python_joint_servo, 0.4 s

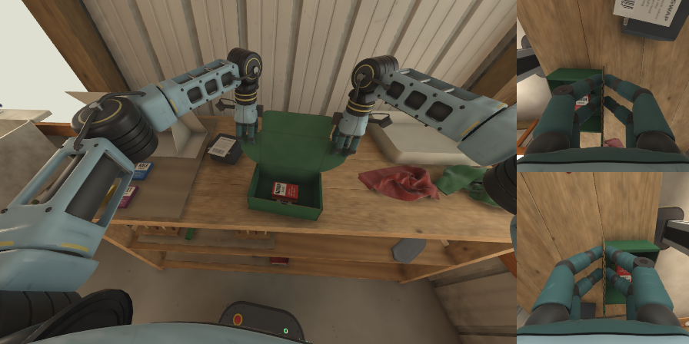R joints 101 25 -96 63 -80 95 40, 581 -165 1037, -2 0 -100, -100 4 2, 0, tips 18 -5 130, 19 7 131, -19 7 131, -19 -5 130. L joints 97 19 -88 57 -86 98 39, 588 130 1036, -2 0 -100, 100 -1 -2, 0, tips 19 7 130, 19 -6 131, -19 -6 130, -19 7 130. Torso joints 699. Base. Head 10 48. Camera 133 14 1397, 66 12 -75, 17 -98 0
right.servo_j([1.768, 0.445, -1.672, 1.107, -1.392, 1.651, 0.696])
right.gripper.move(0.000)
right.move_thumb(0.018, -0.005, 0.130)
right.move_index(0.019, 0.007, 0.131)
right.move_middle(-0.019, 0.007, 0.131)
right.move_ring(-0.019, -0.005, 0.130)
left.servo_j([1.687, 0.326, -1.528, 1.000, -1.508, 1.714, 0.676])
left.gripper.move(0.000)
left.move_thumb(0.019, 0.007, 0.130)
left.move_index(0.019, -0.006, 0.131)
left.move_middle(-0.019, -0.006, 0.130)
left.move_ring(-0.019, 0.007, 0.130)
torso.move(0.699)
base.move(0.000, 0.000, 0.000)
head.move(0.175, 0.837)

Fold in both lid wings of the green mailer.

right.servo_j([1.767, 0.448, -1.670, 1.106, -1.360, 1.674, 0.859])
right.move_thumb(0.018, 0.020, 0.114)
right.move_index(0.019, -0.029, 0.103)
right.move_middle(-0.019, -0.029, 0.103)
right.move_ring(-0.019, 0.027, 0.104)
left.servo_j([1.684, 0.325, -1.521, 0.990, -1.479, 1.740, 0.831])
left.move_thumb(0.019, -0.017, 0.115)
left.move_index(0.019, 0.028, 0.104)
left.move_middle(-0.019, 0.028, 0.104)
left.move_ring(-0.019, -0.027, 0.104)
